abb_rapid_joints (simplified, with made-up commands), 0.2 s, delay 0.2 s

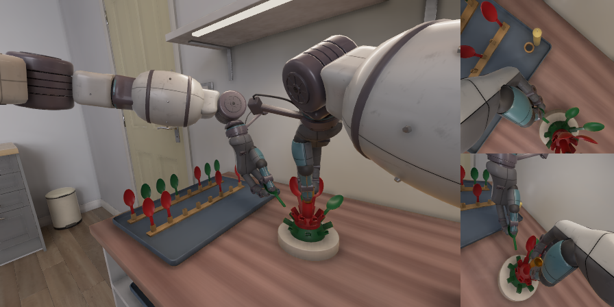R joints 95 26 -63 101 44 -81 43, 784 51 131, 0 0 -100, 93 37 0, 17, tips 21 39 153, 34 77 154, 8 76 154. L joints 120 44 -103 79 111 -69 100, 826 180 88, -21 -80 -56, -25 -51 82, 0, tips 21 -50 152, 34 -63 154, 8 -63 153. Torso joints 414. Base. Camera 348 -147 323, 70 68 -23, 68 -73 -7
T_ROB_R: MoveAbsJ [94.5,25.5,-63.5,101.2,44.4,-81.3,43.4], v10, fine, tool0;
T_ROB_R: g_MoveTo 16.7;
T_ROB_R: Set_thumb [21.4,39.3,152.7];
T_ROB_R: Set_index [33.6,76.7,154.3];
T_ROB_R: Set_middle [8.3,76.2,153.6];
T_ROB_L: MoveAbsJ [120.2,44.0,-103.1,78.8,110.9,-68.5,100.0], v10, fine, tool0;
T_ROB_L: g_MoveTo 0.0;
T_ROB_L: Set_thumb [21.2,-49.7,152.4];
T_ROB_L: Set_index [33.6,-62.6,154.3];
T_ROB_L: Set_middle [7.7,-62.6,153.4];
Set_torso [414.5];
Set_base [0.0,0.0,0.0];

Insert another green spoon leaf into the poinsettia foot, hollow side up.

T_ROB_R: MoveAbsJ [94.5,25.5,-63.5,101.1,44.4,-81.2,43.4], v10, fine, tool0;
T_ROB_R: g_MoveTo 2.1;
T_ROB_R: Set_thumb [23.5,60.4,145.7];
T_ROB_R: Set_index [32.2,64.9,150.5];
T_ROB_R: Set_middle [8.0,65.3,149.5];
T_ROB_L: MoveAbsJ [119.8,43.0,-103.1,79.0,110.5,-68.3,101.8], v80, fine, tool0;
T_ROB_L: Set_thumb [23.4,-69.2,145.1];
T_ROB_L: Set_index [30.6,-51.6,149.3];
T_ROB_L: Set_middle [7.7,-54.7,149.4];
